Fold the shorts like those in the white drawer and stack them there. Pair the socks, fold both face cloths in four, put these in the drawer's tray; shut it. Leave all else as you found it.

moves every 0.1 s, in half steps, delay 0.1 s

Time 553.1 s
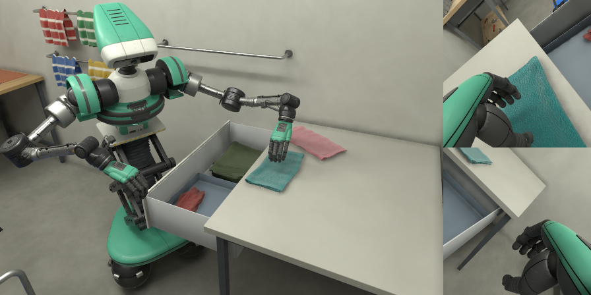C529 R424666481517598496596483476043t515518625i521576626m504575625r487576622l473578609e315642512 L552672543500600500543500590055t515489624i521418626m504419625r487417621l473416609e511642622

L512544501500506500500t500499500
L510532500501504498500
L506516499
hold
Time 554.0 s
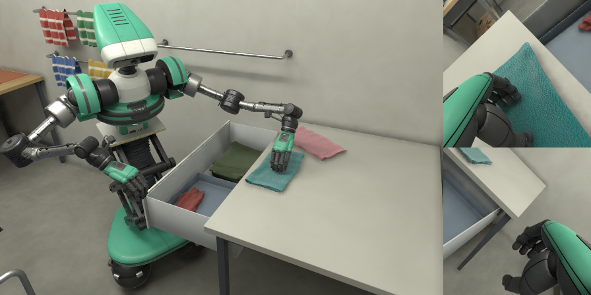C529 R424666481517598496596483476043t515518625i521576626m504575625r487576622l473578609e315642512 L555683543500600500547499588054t515488624i521419626m504419625r487418621l473416609e509644619

L500504500
L500506500
L500506500
L500508500
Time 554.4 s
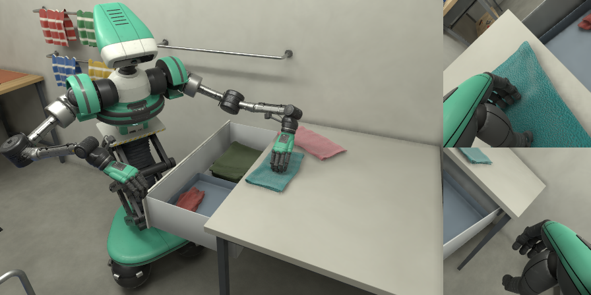C529 R424666481517598496596483476043t515518625i521576626m504575625r487576622l473578609e315642512 L555683543500600500547500588054t515488624i521419626m504419625r487418621l473416609e509644619

L500508500
Li499499500
hold
Lm500499501
hold
Lt500498501i500502500m500502501r500502500l500502500
Lt501489500i500506500m500503500r500506500l500506500
L502508501t502477497i500511499m500505499
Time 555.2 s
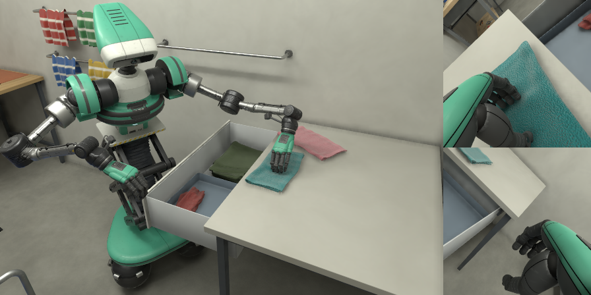C529 R424666481517598496596483476043t515518625i521576626m504575625r487576622l473578609e315642512 L555684543500600500547500588053t515488624i521419625m504419625r487419621l473417609e509644619

Lt502472493i500515497m500508498r500505500l500505500
Lt501483496i500511498m500508499r500506500l500506500
Lt500497499r500508500l500508500
L499506502t499505502i500502501m500503501r500507500l500507500
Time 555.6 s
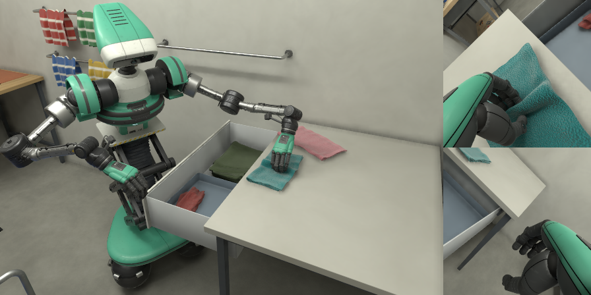C529 R424666481517598496596483476043t515518625i521576626m504575625r487576622l473578609e315642512 L555684543500600500547500588018t517463620i521432623m504427624r487426621l473424609e509644618

Lt499507502i500500501r500505500l500505500
Lt499506502r500503500
L500508503t499505502r500503500l499503500
Lt500504502i500498501l499502500
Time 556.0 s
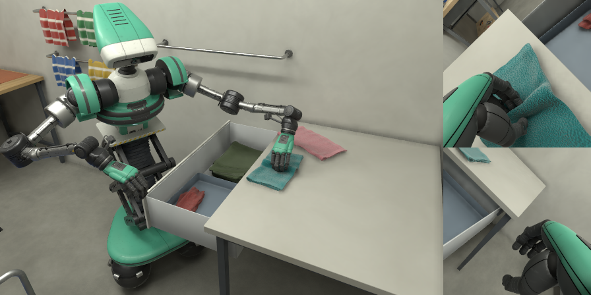C529 R424666481517598496596483476043t515518625i521576626m504575625r487576622l473578609e315642512 L555684543501600500547500588021t516468622i521434624m504430624r487433622l473431609e509644619

Lt500505501i500497501m500499501r500499500l500499500
Lt500508501i500494501m500497501r500494500l500493500
Lt500510501i501492501m500495501r500491500l500490500
Lt500509501m500495501
Lt500507501i501493501m500495501
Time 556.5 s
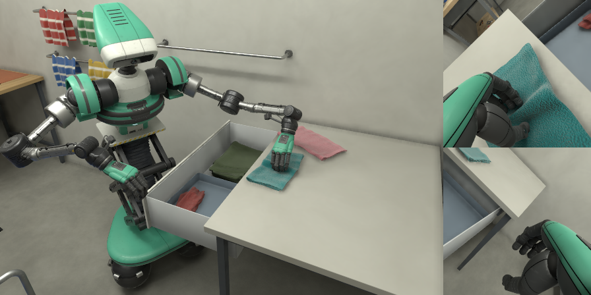C529 R424666481517598496596483476043t515518625i521576626m504575625r487576622l473578609e315642512 L555684543501600500547500588031t515476624i521431625m504429625r487429622l472427609e509644619

Lt500506501i500494501m500496501r500498500
Lt500505500i500494500
Lt500499500i500499500m500500501r500502500l500502500
Lt500491499i500503500m500501500r500506500l500506500
